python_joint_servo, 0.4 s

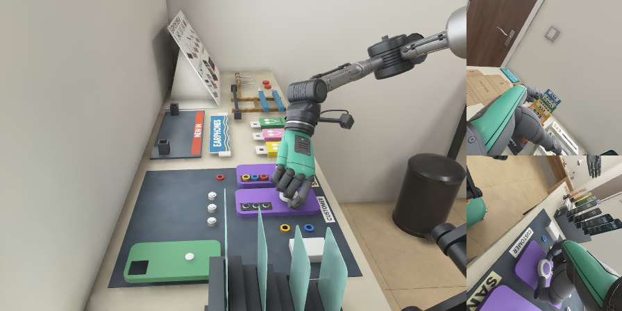R joints 39 59 -47 112 82 -53 -63, 467 -156 11, 34 1 -94, -2 100 0, 19, tips 16 23 106, 18 70 107, 6 45 63, -10 42 56, -22 42 51. L joints -13 13 58 135 73 -59 49, 396 436 240, 76 -60 -24, -63 -78 -3, 96, tips 15 12 123, 21 -106 124, 4 -106 125, -13 -107 122, -28 -104 102. Torso joints 233. Base. Camera 592 375 431, -3 -86 -51, -100 5 -1
right.servo_j([0.682, 1.030, -0.816, 1.949, 1.434, -0.923, -1.101])
right.gripper.move(0.019)
right.move_thumb(0.016, 0.023, 0.106)
right.move_index(0.018, 0.070, 0.107)
right.move_middle(0.006, 0.045, 0.063)
right.move_ring(-0.010, 0.042, 0.056)
right.move_little(-0.022, 0.042, 0.051)
left.servo_j([-0.219, 0.226, 1.014, 2.348, 1.269, -1.034, 0.857])
left.gripper.move(0.096)
left.move_thumb(0.015, 0.012, 0.123)
left.move_index(0.021, -0.106, 0.124)
left.move_middle(0.004, -0.106, 0.125)
left.move_ring(-0.013, -0.107, 0.122)
left.move_little(-0.028, -0.104, 0.102)
torso.move(0.233)
base.move(0.000, 0.000, 0.000)

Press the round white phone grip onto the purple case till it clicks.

right.servo_j([0.682, 1.028, -0.817, 1.946, 1.432, -0.924, -1.101])
right.gripper.move(0.020)
right.move_thumb(0.016, 0.022, 0.106)
right.move_index(0.018, 0.071, 0.107)
right.move_middle(0.006, 0.044, 0.063)
right.move_ring(-0.010, 0.043, 0.056)
left.servo_j([-0.218, 0.226, 1.013, 2.348, 1.268, -1.034, 0.858])
